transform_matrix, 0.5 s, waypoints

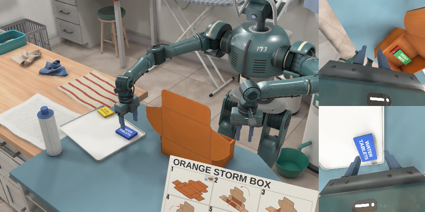R 607 -316 63, -1 2 -100, -100 4 1, 68. L 517 212 172, 0 -1 -100, 45 -89 1, 32. Base. Camera 1574 720 1086, -63 -55 -55, -64 77 -4
right matrix: -0.045 -0.999 -0.007 0.607 -0.999 0.045 0.024 -0.316 -0.024 0.008 -1.000 0.063; gripper: 0.068
left matrix: 0.893 0.450 0.003 0.517 0.450 -0.893 -0.007 0.212 0.000 0.008 -1.000 0.172; gripper: 0.032
base: 0.000 0.000 0.000

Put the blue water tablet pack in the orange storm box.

right matrix: -0.047 -0.999 -0.005 0.627 -0.999 0.047 0.006 -0.324 -0.005 0.005 -1.000 0.054
left matrix: 0.893 0.450 0.003 0.517 0.450 -0.893 -0.007 0.212 -0.001 0.008 -1.000 0.172
